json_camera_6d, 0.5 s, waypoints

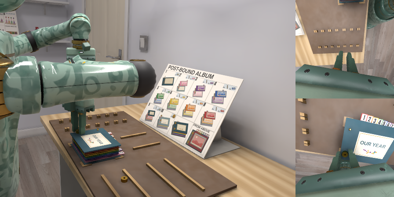R -239 106 863, -5 97 25, 82 19 -54, 24. L -273 -86 1033, -4 97 25, -96 3 -26, 13. Camera 401, 5 -97 -25
{"right": {"position": [-0.239, 0.106, 0.863], "rotation": [0.574, -0.180, 0.799, 0.818, 0.187, -0.545], "gripper": 0.024}, "left": {"position": [-0.273, -0.086, 1.033], "rotation": [0.260, 0.255, -0.931, -0.965, 0.029, -0.262], "gripper": 0.013}}

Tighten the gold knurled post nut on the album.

{"right": {"position": [-0.239, 0.106, 0.864], "rotation": [-0.457, -0.248, 0.855, 0.888, -0.071, 0.454], "gripper": 0.024}, "left": {"position": [-0.273, -0.086, 1.033], "rotation": [0.260, 0.255, -0.931, -0.965, 0.029, -0.262], "gripper": 0.013}}
